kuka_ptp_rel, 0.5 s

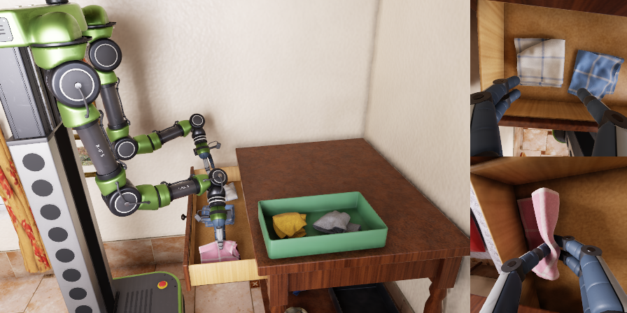R joints -25 3 83 -47 -109 -67, 430 -172 699, -2 -21 -98, 8 98 -21, 0, tips 0 -2 145, 12 11 147, -12 11 146. L joints 23 -5 104 42 -106 67, 443 285 762, 21 -2 -98, -8 -100 0, 90, tips 0 54 146, 12 -53 147, -12 -52 147. Torso joints 601. Base. Camera 363 -1187 1542, 12 89 -43, 99 -16 -5

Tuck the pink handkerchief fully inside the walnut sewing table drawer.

R: PTP_REL {A1 -0.63, A2 0.57, A3 -1.03, A4 -0.20, A5 -0.36, A6 0.64}
L: GRIP(89.7)
